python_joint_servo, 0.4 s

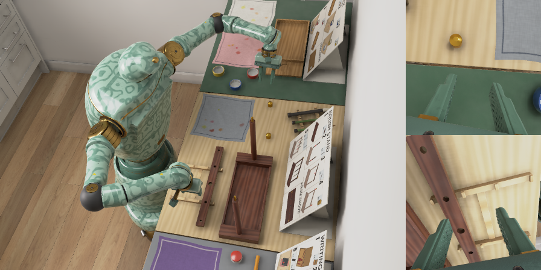R joints 134 58 -119 117 -91 83 -77, 470 -226 104, -5 25 -97, -97 -25 -1, 56. L joints 60 79 -37 97 139 -110 -32, 485 430 89, 6 -37 -93, -99 -14 -1, 42. Torso joints 183. Base. Camera 1096 -893 1627, -37 48 -79, 87 48 -12
right.servo_j([2.333, 1.010, -2.071, 2.039, -1.594, 1.441, -1.344])
right.gripper.move(0.056)
left.servo_j([1.051, 1.384, -0.639, 1.690, 2.428, -1.913, -0.560])
left.gripper.move(0.042)
torso.move(0.183)
base.move(0.000, 0.000, 0.000)

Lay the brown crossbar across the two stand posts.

right.servo_j([2.334, 1.011, -2.071, 2.041, -1.594, 1.441, -1.343])
left.servo_j([1.050, 1.386, -0.638, 1.691, 2.429, -1.911, -0.561])
base.move(0.034, -0.013, 0.008)
